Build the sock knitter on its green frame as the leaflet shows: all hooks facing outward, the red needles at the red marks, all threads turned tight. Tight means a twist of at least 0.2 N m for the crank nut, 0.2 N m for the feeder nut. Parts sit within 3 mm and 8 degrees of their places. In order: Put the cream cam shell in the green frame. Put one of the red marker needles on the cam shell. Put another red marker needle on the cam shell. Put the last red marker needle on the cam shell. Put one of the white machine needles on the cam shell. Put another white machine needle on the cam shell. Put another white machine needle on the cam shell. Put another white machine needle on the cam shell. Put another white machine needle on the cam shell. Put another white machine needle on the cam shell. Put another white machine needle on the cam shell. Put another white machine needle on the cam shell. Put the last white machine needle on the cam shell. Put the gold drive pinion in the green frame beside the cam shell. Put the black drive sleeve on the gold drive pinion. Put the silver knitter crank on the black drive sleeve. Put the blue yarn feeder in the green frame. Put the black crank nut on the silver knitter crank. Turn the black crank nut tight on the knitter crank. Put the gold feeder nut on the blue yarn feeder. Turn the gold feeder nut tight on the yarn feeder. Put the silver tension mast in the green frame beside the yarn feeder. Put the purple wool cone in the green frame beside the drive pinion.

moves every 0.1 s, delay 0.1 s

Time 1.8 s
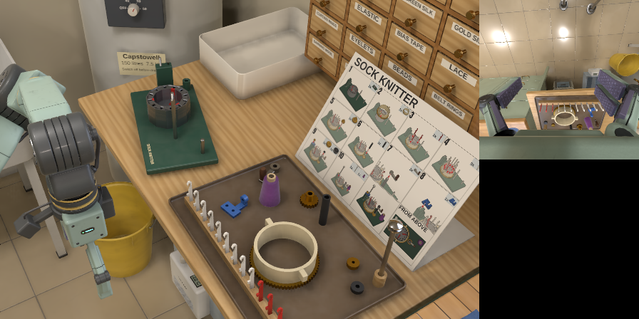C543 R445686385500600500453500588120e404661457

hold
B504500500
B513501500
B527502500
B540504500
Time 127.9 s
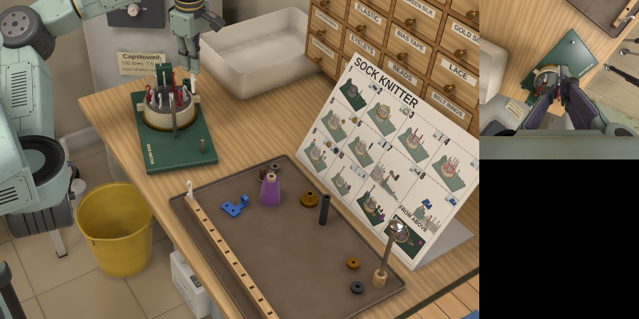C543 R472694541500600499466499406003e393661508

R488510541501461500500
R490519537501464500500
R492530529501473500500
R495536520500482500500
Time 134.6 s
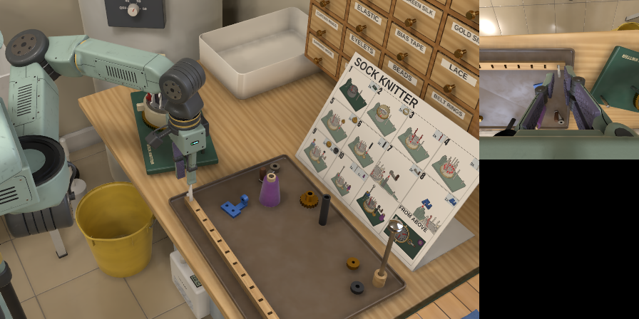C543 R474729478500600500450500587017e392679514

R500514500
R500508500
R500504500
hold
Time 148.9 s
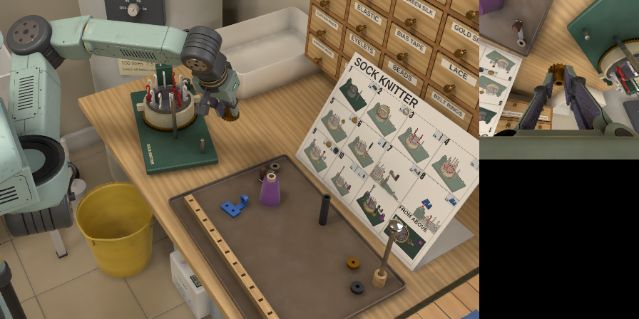C543 R490709518516589542406501534018e391666510

R448478522500472501500e473488487
R451481520500474500500
R459491517500478500500
R468501513500483501500
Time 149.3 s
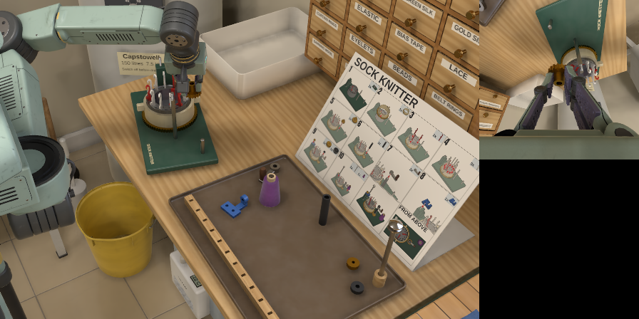C543 R469700527499589545400501497018e380662504

R481508508500489501500
R492509504
R498506501
R499502500
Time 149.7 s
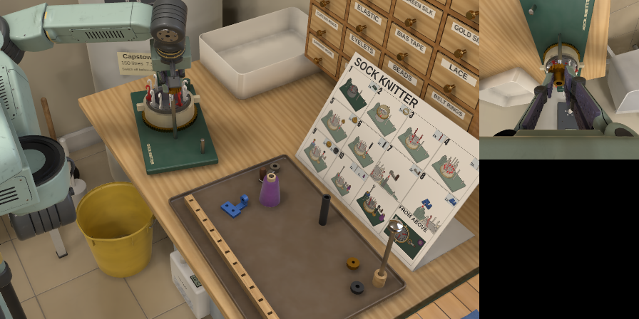C543 R462703530493589544401500483018e377662503

R499500500500499500500
hold
hold
R500501500
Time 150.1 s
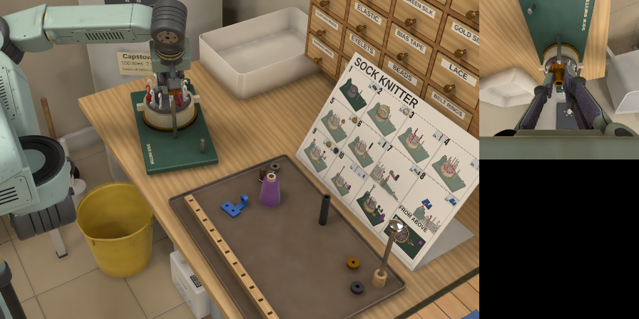C543 R462703530492589544402500483018e377662503

R500503500
R500505500
R500506500
R500506500
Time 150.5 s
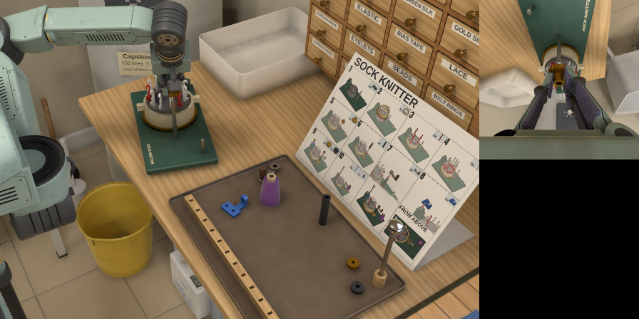C543 R462705530492589544402500483018e377663504

R500505500
hold
hold
hold
R500507500
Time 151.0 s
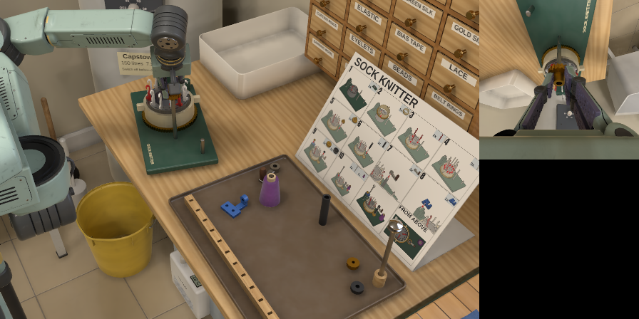C543 R462707530492589544402500483018e377664504

R500516500
R500525500
R500531500
R500536499
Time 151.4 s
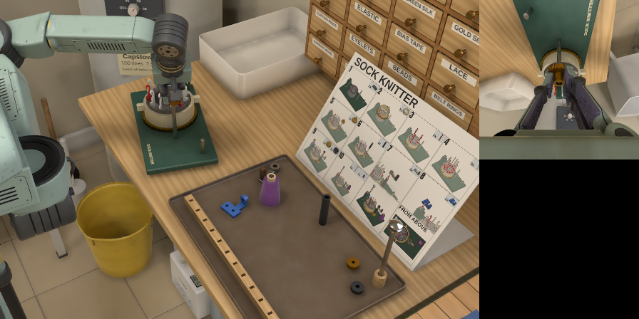C543 R462715530492589545402500483018e376668505

R500536498
R500534498
R500534498
R500533498
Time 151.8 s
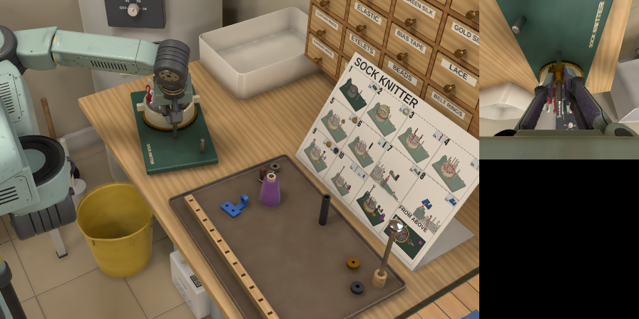C543 R462730530492589545402500483018e376674507

R500530498
R500521498
R500512498e501509503
hold
